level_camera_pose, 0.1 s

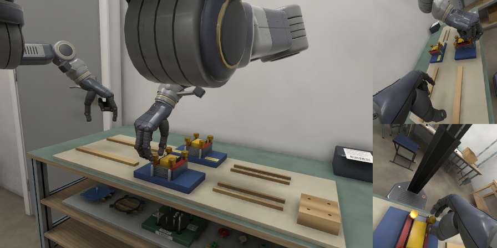R -76 236 630, 5 100 5, -68 7 -73, 24, tips 15 27 125, 23 66 126, 6 66 125, -10 40 66, -21 39 59. L -283 184 821, 0 100 0, -98 0 -21, 46, tips 15 -5 125, 15 -88 126, 7 -43 74, -10 -40 66, -22 -39 60. Base. Camera 329, 1 23 97, 100 -4 0
R481559407505600505432507427024t500500500i500500500m500500500r500500500l500500500 L429546455500600500402500479046t500500500i500500500m500500500r500500500l500500500 B500500500

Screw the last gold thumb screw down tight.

R481560407500600500445500417024r500500499 L429546455501600499402500479045m500500499r500500499
